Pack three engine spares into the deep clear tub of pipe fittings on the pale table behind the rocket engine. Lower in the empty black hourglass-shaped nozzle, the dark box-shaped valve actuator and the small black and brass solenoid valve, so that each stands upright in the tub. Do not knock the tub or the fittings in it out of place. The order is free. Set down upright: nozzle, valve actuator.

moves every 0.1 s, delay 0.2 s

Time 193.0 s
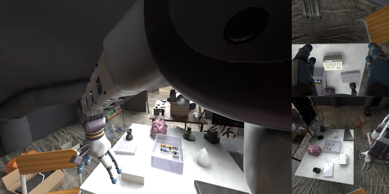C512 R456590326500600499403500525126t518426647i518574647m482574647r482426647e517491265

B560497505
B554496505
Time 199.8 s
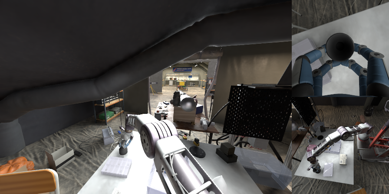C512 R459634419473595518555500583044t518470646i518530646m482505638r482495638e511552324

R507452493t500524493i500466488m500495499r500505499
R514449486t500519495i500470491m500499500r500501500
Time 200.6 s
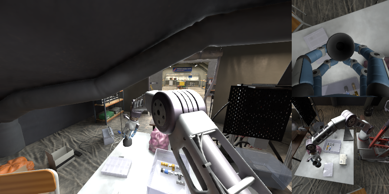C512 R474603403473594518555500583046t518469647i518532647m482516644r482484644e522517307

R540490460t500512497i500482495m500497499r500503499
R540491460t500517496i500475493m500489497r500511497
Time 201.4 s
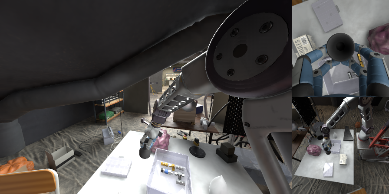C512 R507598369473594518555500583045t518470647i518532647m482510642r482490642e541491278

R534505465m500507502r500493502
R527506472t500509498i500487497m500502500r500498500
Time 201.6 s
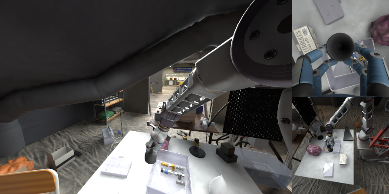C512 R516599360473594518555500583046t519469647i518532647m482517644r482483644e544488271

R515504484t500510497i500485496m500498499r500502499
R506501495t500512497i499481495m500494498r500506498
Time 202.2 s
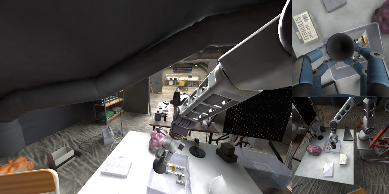C512 R523601353473595518555500583045t518470647i518531647m482514643r482486643e547486266

R500532503t500510498i499483496m500504502r500496502
R500546503t500509498i499485496m500505501r500495501
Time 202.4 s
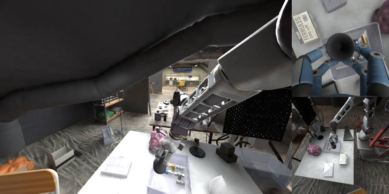C512 R523603353473595518555500583045t518470647i518532647m482513643r482487643e547487268

R500552501t500508498i499486497m500505501r500495501
R500551500i499486497
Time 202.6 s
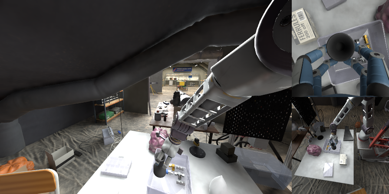C512 R523612354473595518555500583046t518470647i518532647m482515644r482485644e546489274

R500544499t501511498i499483496m500499500r500501500
R500532500t501515497i499478494m500493498r500507498
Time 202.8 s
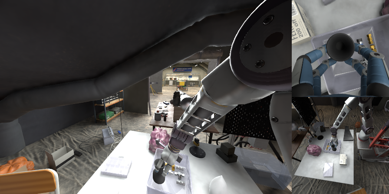C512 R523621354473595518555500583046t518470647i518532647m482518644r482482644e546491278

R500521500t500517496i499475493m500490497r500510497
R501510500t500515496i499476493m500493498r500507498
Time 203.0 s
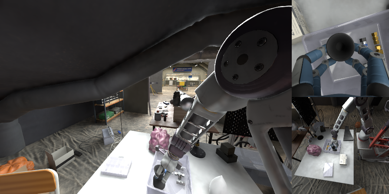C512 R523631354473595518555500583045t519470647i518531647m482516644r482484644e545496287

Rt500512497i499480495m500501501r500499501
Rt500509498i499485497m500507503r500493503
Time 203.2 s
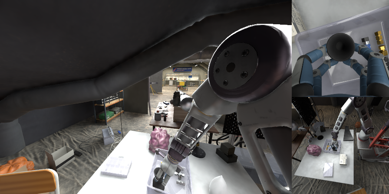C512 R523634354473595518555500583044t518471647i518531647m482510642r482490642e545497289

Rt500507498i499488497m500510503r500490503
R500501500t500505499i499492498m500506501r500494501
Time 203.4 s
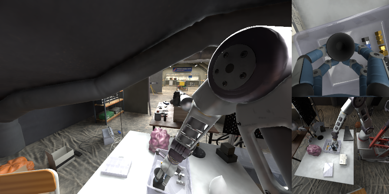C512 R523634354473594518556500583044t519471647i518531647m482513643r482487643e545497289

Rt500502500i500497500m500498499r500502499
Rt500501500i500500501m500494498r500506498
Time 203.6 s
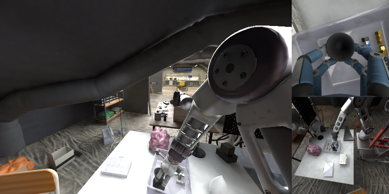C512 R523634354473594518556500583045t519470647i518531647m482518645r482482645e545497289

Rt500499500i500501500
Rm500498499r500502499
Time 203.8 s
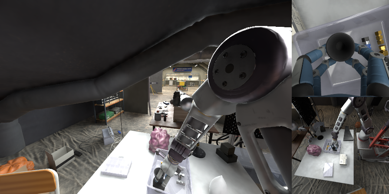C512 R523634354473594518556500583046t519469647i518532647m482515644r482485644e545497289

Rt500499500i500501500
Rt500497500i500503500m500503500r500497500
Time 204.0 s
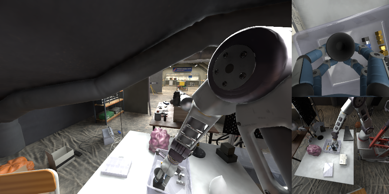C512 R523634354473595518556500583048t519468647i518533647m482513643r482487643e545497289

Rt500494500i500506500m500511502r500489502
Rt500492499i500508499m500520503r500480503
Rt500491499i500510499m500523503r500477503
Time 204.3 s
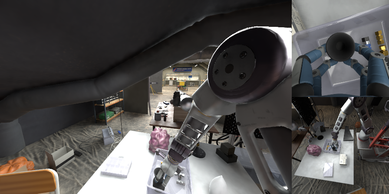C512 R523634354473595518556500583051t519467647i518534647m482515643r482485643e545497289

Rt500492500i500509500m500519502r500481502
Rt500495500m500512501r500488501
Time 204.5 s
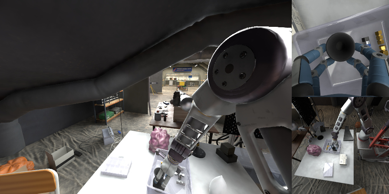C512 R523634354473595518556500583064t519460647i518541647m482530646r482470646e545497289

Rt500499500i500502500
Rt500501500i500499500m500503500r500497500
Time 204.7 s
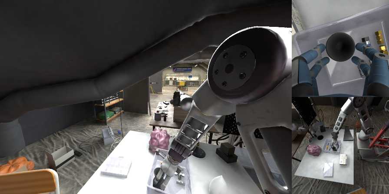C512 R523634354473595518556500583074t519456647i518545647m482540647r482460647e545497289

R500498500i500498500
R500488500i500497500
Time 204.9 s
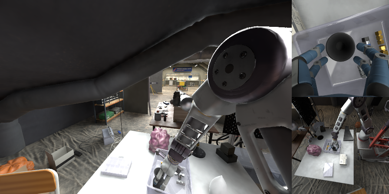C512 R523634354473595518555500583074t519456647i518546647m482542647r482458647e545497289

R500476500i500498500
R499466500
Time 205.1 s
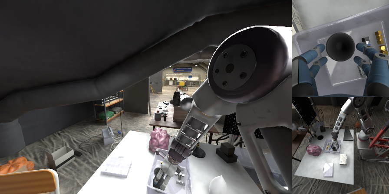C512 R523632354473595518555500583072t519457647i518544647m482542647r482458647e545496288

R500465500
R500477500
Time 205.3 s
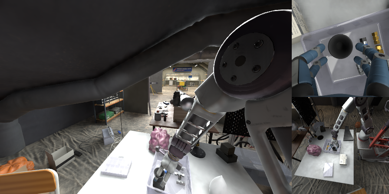C512 R523625354473594518555500583071t519457647i518543647m482542647r482458647e545493283

R500492500
hold
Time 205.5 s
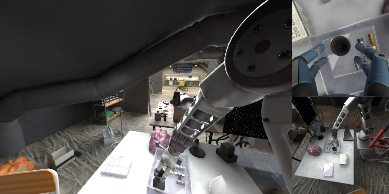C512 R523619354473594518556500583071t519457647i518543647m482542647r482458647e546491279

hold
R513494510500504500500t500502500i500498500m500498500r500502500
R526488522500507499500t500505500i500495500m500495500r500505500
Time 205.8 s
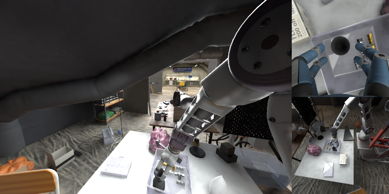C512 R523619354473595518556500583071t519457647i518543647m482542647r482458647e546491279

R537485530501509499500t500508500i500492500m500491500r500509500
R540486534501510500500t500505500i500495500m500495500r500505500
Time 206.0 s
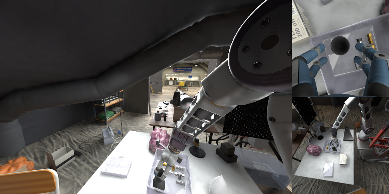C512 R525619355473595519557500582070t519457647i518543647m482542647r482458647e546491279

R544488536501512500500t500505500i500495500m500495500r500505500
R544491537501512500500t500501500i500499500m500499500r500501500
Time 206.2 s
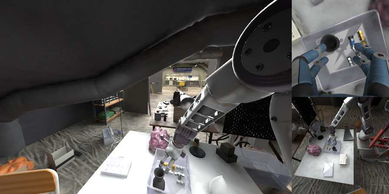C512 R534615363475595521564499577059t519463647i518538647m482537647r482463647e551492281

R544493537502512499500t500508498i500488498m500488498r500512498
R544495537502512500500t500502500i500498500m500499500r500501500
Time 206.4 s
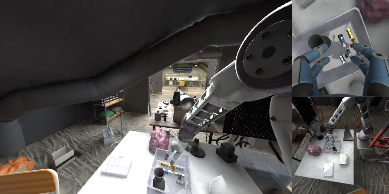C512 R543612371477594524570499571055t519465647i518536647m482535647r482465647e554494284

R545498536502512500500t500504499i500495499m500495499r500505499
R545500536502512500500t500499501i500502501m500503501r500497501
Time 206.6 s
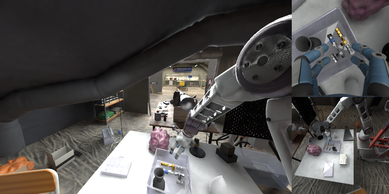C512 R553611379479594527576498565047t519468646i518531646m482530646r482470646e557497288

R544502537502512500500
R544504537502511501500
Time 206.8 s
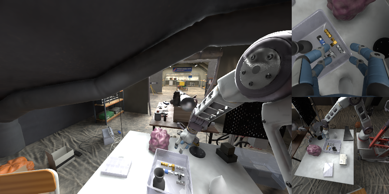C512 R560610385481594528580498560046t519469646i518531646m482530646r482470646e559498290

R544506537503511501500
R544507537503512501500
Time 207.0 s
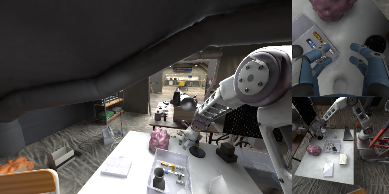C512 R571611394484593532586498551047t519468647i518532647m482531647r482469647e565505297

R544510536503512501500
R544512536503511501500
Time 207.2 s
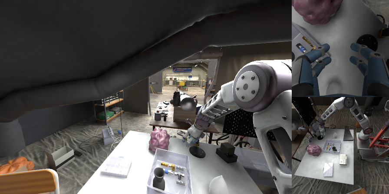C512 R581612402485593535590498544048t519468647i518532647m482532647r482468647e570510302

R543514535503511501500
R543516535503511501500
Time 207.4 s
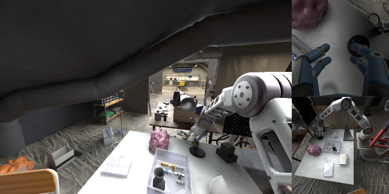C512 R590614410487592537593498536048t519468647i518532647m482532647r482468647e574516307

R542519535503511501500
R540521533503510501500
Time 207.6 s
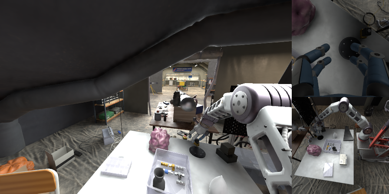C512 R599617417489591539596499529048t519468647i518532647m482532647r482468647e579524313

R534521529503509501500
R527518522503507501500
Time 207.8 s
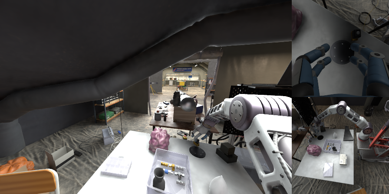C512 R606620423491591541597499523048t519468647i518532647m482532647r482468647e581528315

R515510513502504501500
hold
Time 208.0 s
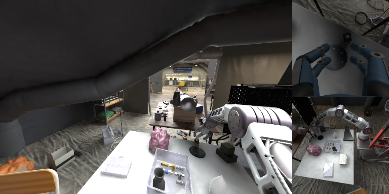C512 R614625429493590543599500517048t519468647i518532647m482532647r482468647e585538319

hold
R500501500
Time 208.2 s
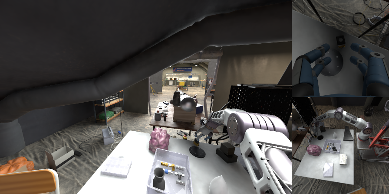C512 R617627432494589544599500513048t519468647i518532647m482532647r482468647e587543321

hold
R500502501
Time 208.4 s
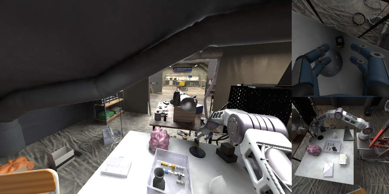C512 R618627432494589545599500513048t519468647i518532647m482532647r482468647e587543321

R500507505500495499500
R500516511499491499500
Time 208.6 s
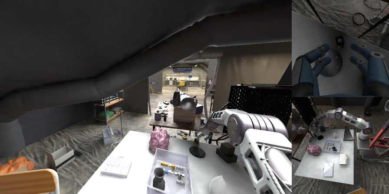C512 R618627433494589545599500513048t519468647i518532647m482532647r482468647e587544321

R499527514498490500500
R499534513499491500500
